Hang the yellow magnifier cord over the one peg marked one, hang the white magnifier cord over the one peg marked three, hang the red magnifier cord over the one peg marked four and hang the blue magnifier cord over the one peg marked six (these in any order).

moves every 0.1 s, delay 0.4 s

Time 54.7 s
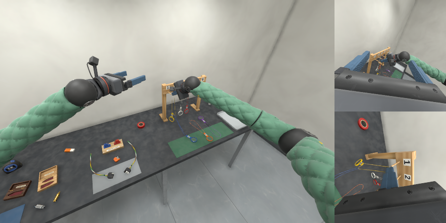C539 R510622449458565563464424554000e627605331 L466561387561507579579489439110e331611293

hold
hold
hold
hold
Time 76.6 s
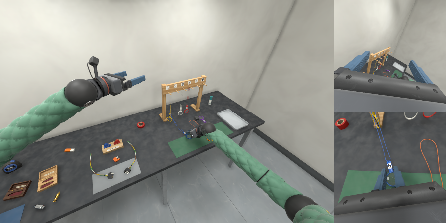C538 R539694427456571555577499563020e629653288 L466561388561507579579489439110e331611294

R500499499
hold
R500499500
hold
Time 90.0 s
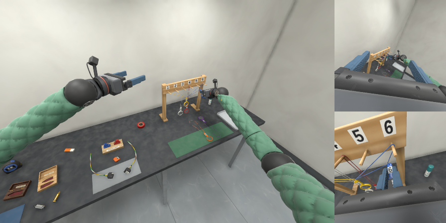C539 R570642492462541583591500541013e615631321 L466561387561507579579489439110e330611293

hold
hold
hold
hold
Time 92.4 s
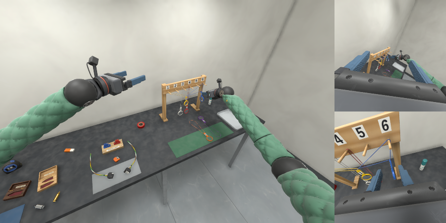C539 R577639482464548580591499541045e623632316 L466561387561507579579489439110e330611293

R514494480495499498500
R508496488497499499500
R504497495e496501503
hold
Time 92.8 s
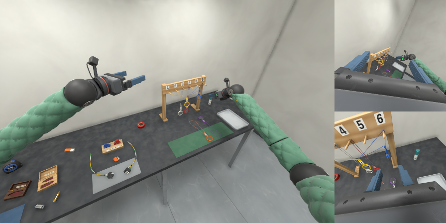C538 R585636470466557575591500541045e636630308 L465561387562507579579489439110e330611293

hold
hold
R501498498
hold
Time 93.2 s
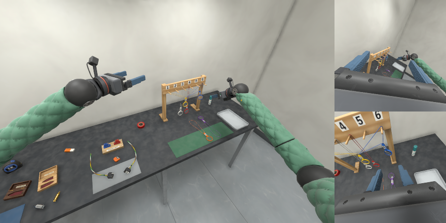C538 R589635464467561572591500542045e640629305 L465561388562507579579489439110e330611294

hold
hold
R501499499
hold
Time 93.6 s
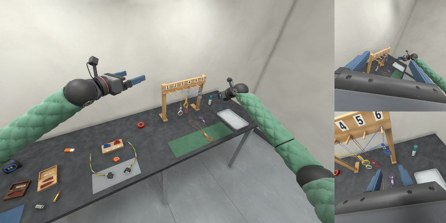C539 R589635464467561572591500542045e640629305 L465561387561507579579489439110e330611293

hold
hold
hold
hold
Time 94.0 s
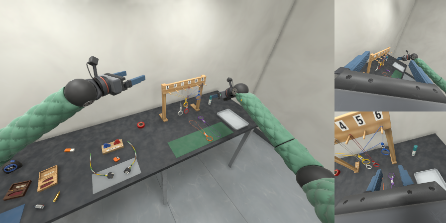C538 R589635464467561572591500542045e640629305 L465561387561507579579489439110e330611293

hold
hold
hold
hold
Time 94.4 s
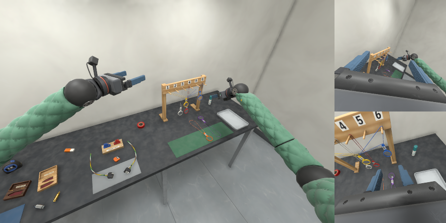C539 R589635464467561572591500542045e640629305 L465561387561507579579489439110e330611293

hold
hold
hold
hold
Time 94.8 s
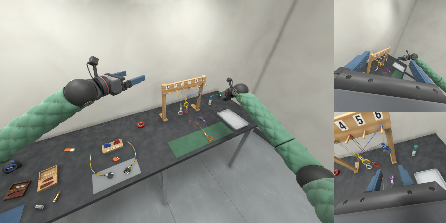C539 R589635464467561572591500542045e640629305 L465561387561507579579489439110e330611293

hold
hold
hold
hold
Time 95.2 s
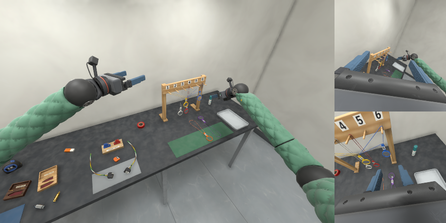C539 R589635464467561572591500542045e640629305 L465561387561507579579489439110e330611293

hold
hold
hold
hold
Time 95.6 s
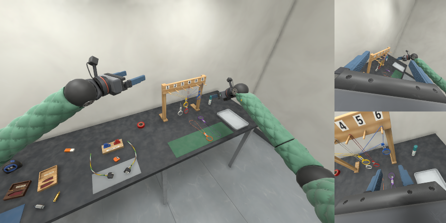C539 R589635464467561572591500542045e640629305 L465561387561507579579489439110e330611293

hold
hold
hold
hold
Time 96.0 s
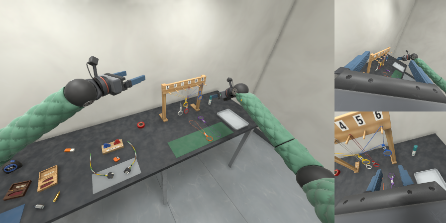C539 R589635464467561572591500542045e640629305 L465561387561507579579489439110e330611293

hold
hold
hold
hold
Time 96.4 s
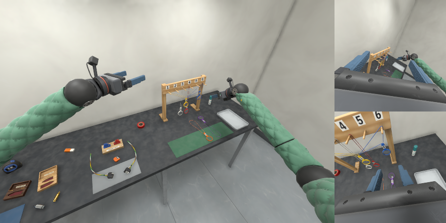C539 R589635464467561572591500542045e640629305 L465561387561507579579489439110e330611293

hold
hold
hold
hold
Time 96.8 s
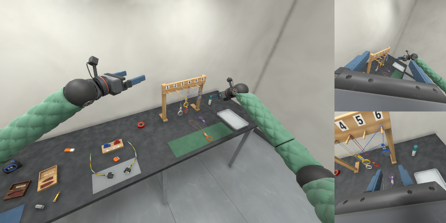C539 R589635464467561572591500542045e640629305 L465561387561507579579489439110e330611293

hold
hold
hold
hold
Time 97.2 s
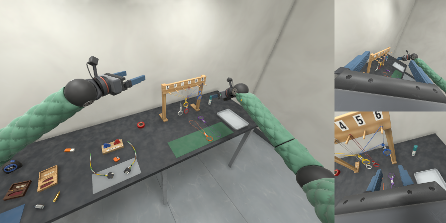C539 R589635464467561572591500542045e640629305 L465561387561507579579489439110e330611293

hold
hold
hold
hold
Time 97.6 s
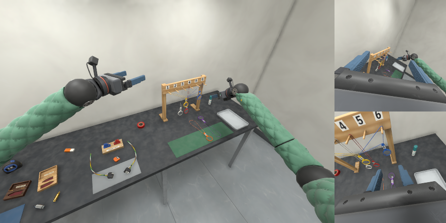C539 R589635464467561572591500542045e640629305 L465561387561507579579489439110e330611293

hold
hold
hold
hold
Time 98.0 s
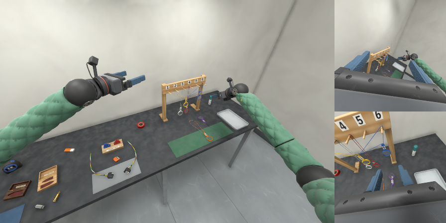C539 R589635464467561572591500542045e640629305 L465561387561507579579489439110e330611293

hold
hold
hold
hold
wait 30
done
